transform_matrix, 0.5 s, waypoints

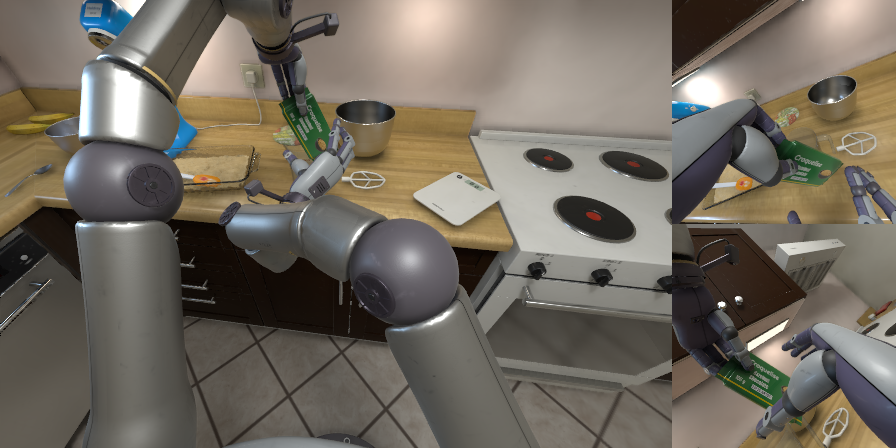R 584 152 249, 94 35 7, 29 -86 41, 106, tips 16 -12 136, 28 115 137, 5 116 138, -18 116 134. L 634 186 310, 17 -10 -98, -93 -34 -13, 6, tips 17 -32 137, 23 -56 137, 6 -54 138, -12 -53 134. Camera 51 14 538, 71 12 -70, 17 -99 0
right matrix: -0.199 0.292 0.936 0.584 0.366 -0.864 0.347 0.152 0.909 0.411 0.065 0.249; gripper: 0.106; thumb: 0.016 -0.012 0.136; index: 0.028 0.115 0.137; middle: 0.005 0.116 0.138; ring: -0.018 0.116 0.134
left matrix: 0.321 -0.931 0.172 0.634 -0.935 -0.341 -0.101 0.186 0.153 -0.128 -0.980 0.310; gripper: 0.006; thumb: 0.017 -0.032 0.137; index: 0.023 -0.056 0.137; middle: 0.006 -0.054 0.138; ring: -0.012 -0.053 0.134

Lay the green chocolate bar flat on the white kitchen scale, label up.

right matrix: -0.181 0.376 0.909 0.606 0.348 -0.840 0.417 0.160 0.920 0.391 0.021 0.256; gripper: 0.098; thumb: 0.017 -0.005 0.137; index: 0.028 0.107 0.138; middle: 0.005 0.108 0.138; ring: -0.017 0.108 0.134
left matrix: 0.321 -0.931 0.173 0.634 -0.935 -0.341 -0.101 0.186 0.153 -0.129 -0.980 0.310; gripper: 0.000; thumb: 0.016 -0.054 0.130; index: 0.022 -0.044 0.133; middle: 0.005 -0.046 0.134; ring: -0.012 -0.051 0.133
